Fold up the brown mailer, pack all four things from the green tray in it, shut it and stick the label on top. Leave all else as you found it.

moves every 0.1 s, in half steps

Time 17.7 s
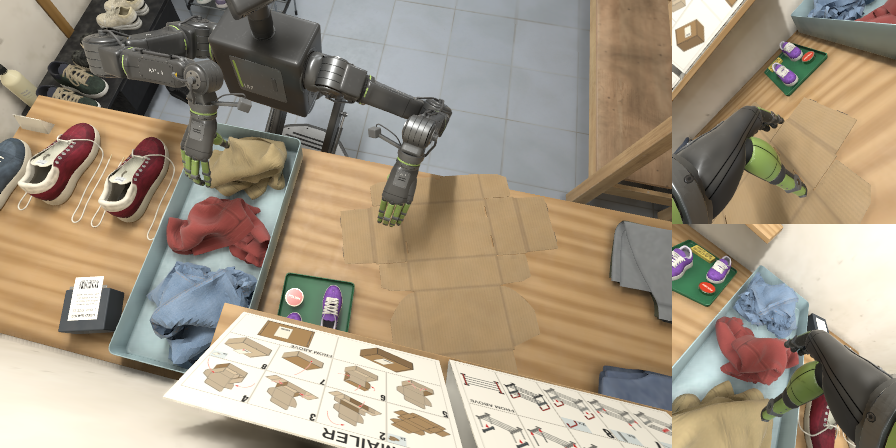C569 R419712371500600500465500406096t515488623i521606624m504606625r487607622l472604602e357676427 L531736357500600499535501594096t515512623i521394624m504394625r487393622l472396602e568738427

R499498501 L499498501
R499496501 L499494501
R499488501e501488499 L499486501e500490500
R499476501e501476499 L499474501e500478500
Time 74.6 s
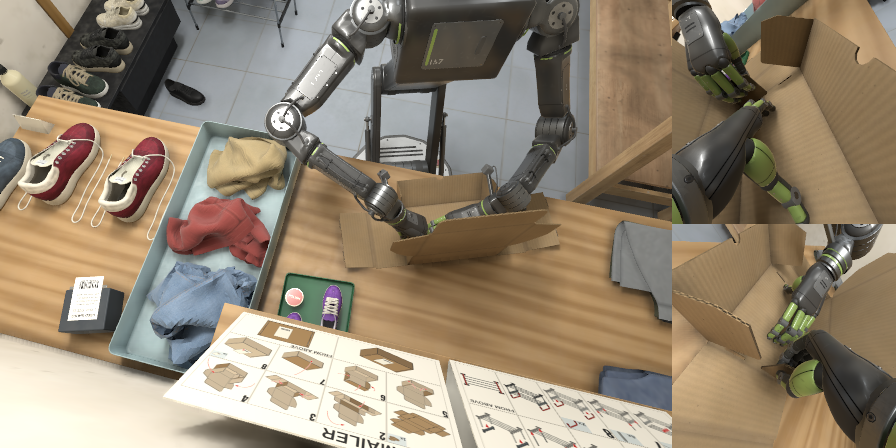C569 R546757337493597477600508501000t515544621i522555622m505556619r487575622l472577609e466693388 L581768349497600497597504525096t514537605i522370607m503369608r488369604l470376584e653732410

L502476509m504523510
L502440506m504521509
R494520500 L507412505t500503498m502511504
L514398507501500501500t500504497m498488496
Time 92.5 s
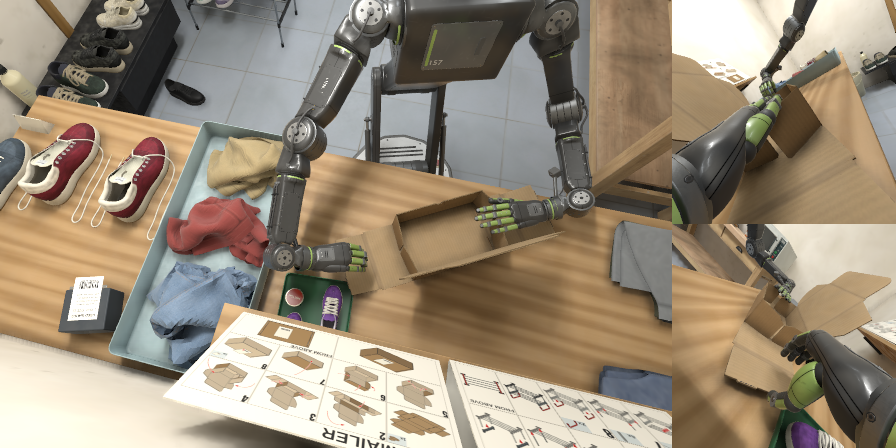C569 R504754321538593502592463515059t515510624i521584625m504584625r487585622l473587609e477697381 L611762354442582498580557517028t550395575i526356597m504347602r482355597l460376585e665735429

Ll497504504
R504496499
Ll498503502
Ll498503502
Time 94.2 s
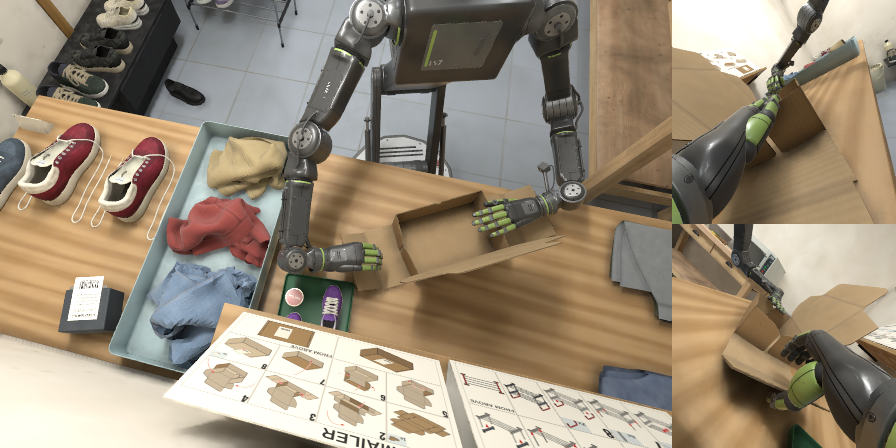C569 R517754323552585506584448514061t515508624i521584625m504584625r487585622l473587609e480702381 L608763354443582492577557530027t547393573i526356597m504347602r482355597l459377583e664737435

R550446514510492478500 L494518508503492497500l500503504
R551446516508492482500 L495518507504494496500
R553444517505496488500 Lt503504504l500503504
R554446519502500493500t501505500 Lt504504504l499503504
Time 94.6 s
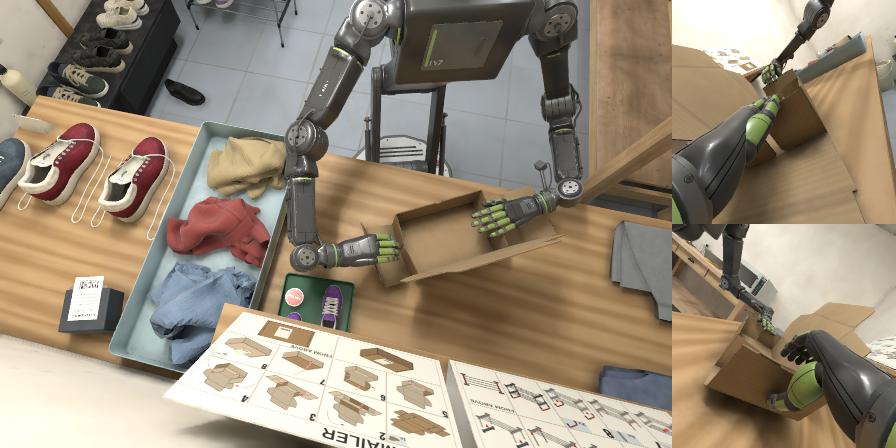C569 R528742326561579512577438514063t514505624i521584625m504584625r487585622l473587609e478703383 L607763354443582490576556533027t548394574i526356597m504347602r482355597l460378584e663738437

R561450521t501506500 L501520507503500497500
R568462523500500497500t502507500 Lt503503505l499503504
R575476524e491506508 Lt502503505l499502503
R571486523501500499500
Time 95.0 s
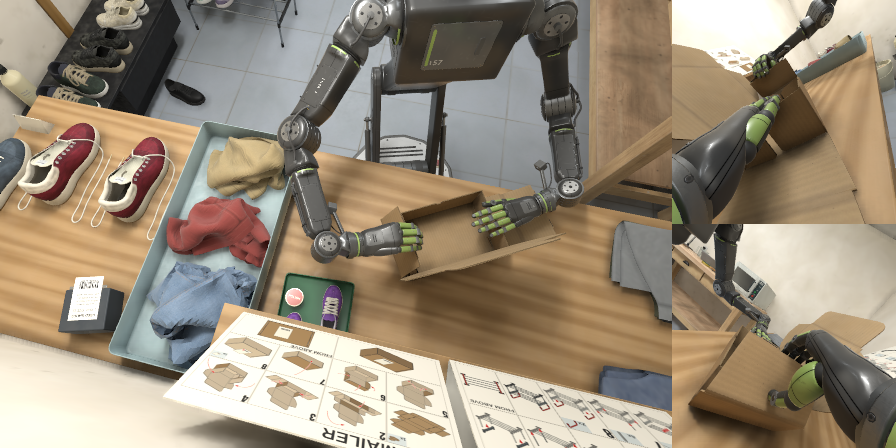C569 R542734330561578512577438515057t515512624i521584625m504584625r487585622l473587609e473703387 L607763354443582489576557533027t547394575i526356597m504347602r482355597l461376584e663738437

R560490519 Lt504504504l498504505
R531482510
R493464498t502499500 Lt506504503
R458450486t501499500
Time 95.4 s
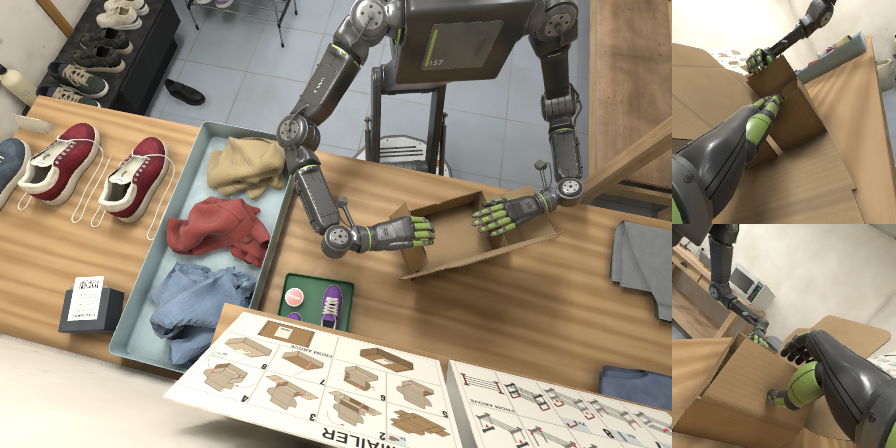C569 R545728331561578512577437514057t516511624i521584625m504584625r487585622l473587609e472703387 L607762354443582489576557533027t547394575i526356597m504347602r482355597l461377585e663738437

R437450481t501499500 L498522507
R425460476499500501500t500499500e488466492
R417472472498500504500e492464488 Ll497504504
R414484475500500506500t499499500e499470487
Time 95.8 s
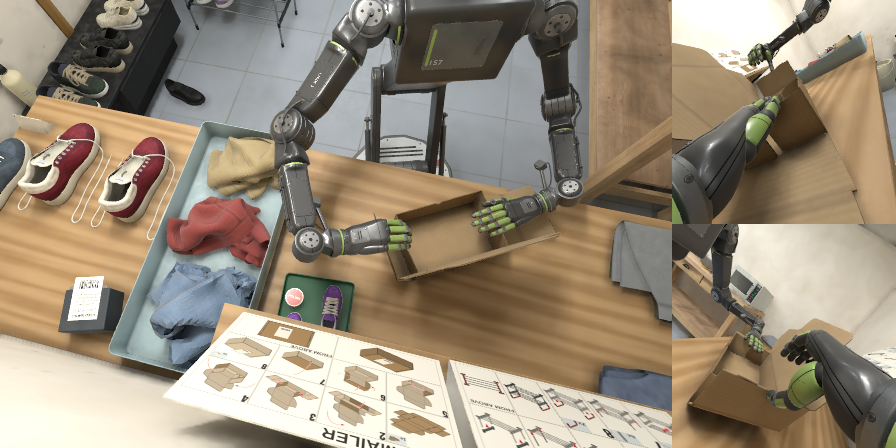C569 R528721326560579511578439515059t516510624i521584625m504584625r487585622l473587609e469696386 L607762354443582489575557533027t547394575i526356597m504347602r482355597l461377585e663738437

R411494478500502506500e502474487
R413510483500504506500 Lt505503503
R416526489500508506500
R423540491498512507500
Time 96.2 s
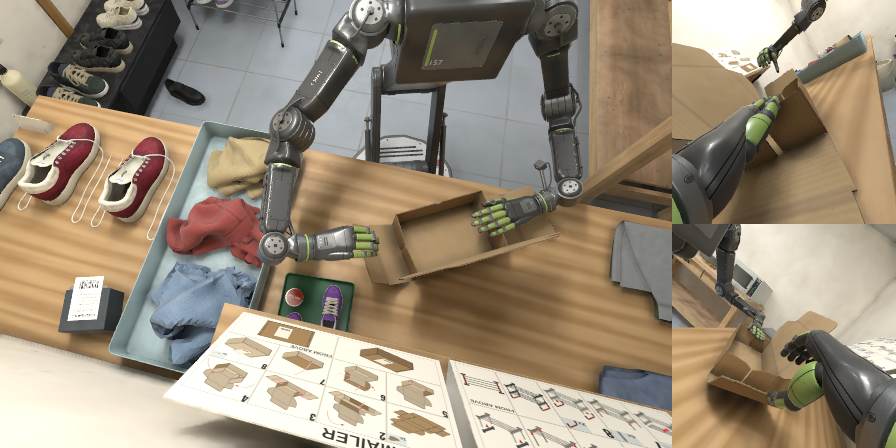C569 R511723323558581509580441512059t515510624i521584625m504584625r487585622l473587609e470692384 L607762354443582489575557533027t547394575i526356597m504347602r482355597l461377585e663738437

R427552490497512508500
R440556489495514510500 Lt505503502
R458554489495514512500
R474538491494512511500
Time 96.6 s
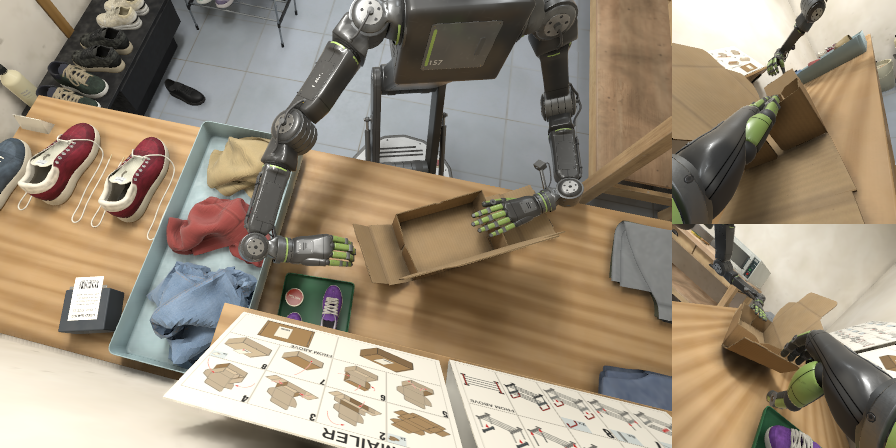C569 R496737320552585500585448505059t515510624i521584625m504584625r487585622l473587609e471693383 L607763354443582489576557533027t547394574i526356597m504347602r482355597l460377585e663738437

R492516497
Lt506503503
Lt504503503l497504503
R503498500501500501500 Lt505503503
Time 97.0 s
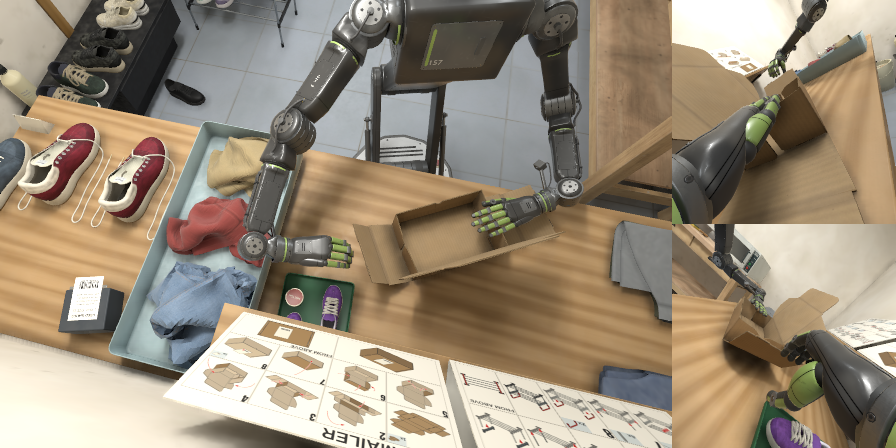C569 R496738320552586498586449504059t515510624i521584625m504584625r487585622l473587609e470694384 L607763354443582489576557533027t548394574i526356597m504347602r482355597l460377585e663738437

Lt504503503
Lt503503504l498504504
hold
R503506500
R504526502497504500500
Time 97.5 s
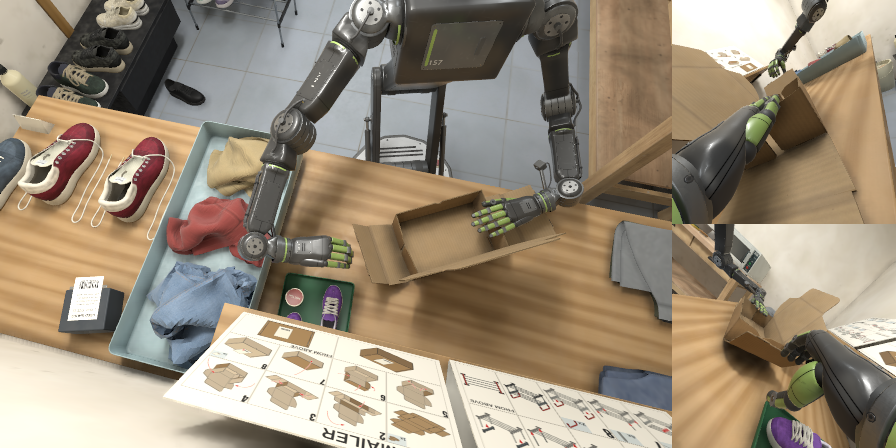C569 R496738320551586499586449504059t515510624i521584625m504584625r487585622l473587609e471694384 L607763354443582489576557533027t547394574i526356597m504347602r482355597l459378586e663738437

R512544505499504499500 Ll498504504
R525548507500504494500 Lt503503504
R541538510502498490500 Ll499504504
R552514513505492485500
